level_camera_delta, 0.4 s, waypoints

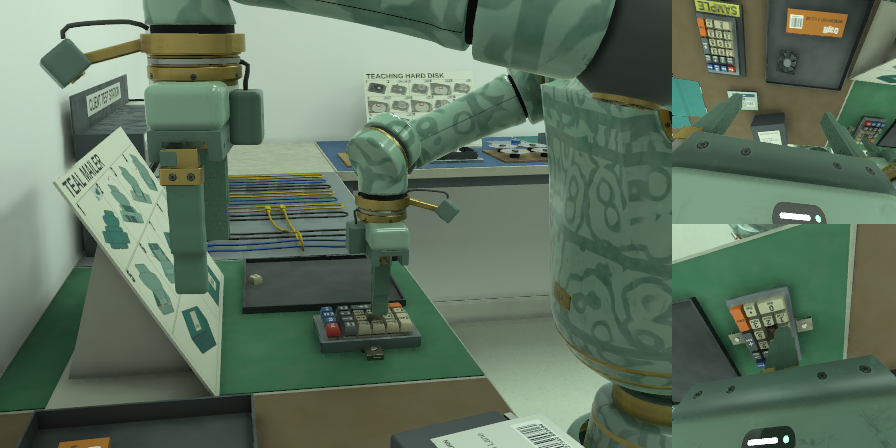R 57 350 849, -1 100 0, 15 0 -99, 0. L -96 152 478, 0 100 0, -3 0 100, 110. Base. Camera 408, 0 27 96, 100 0 0

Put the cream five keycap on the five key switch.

R471486535500516500530 L500500500 B500500500
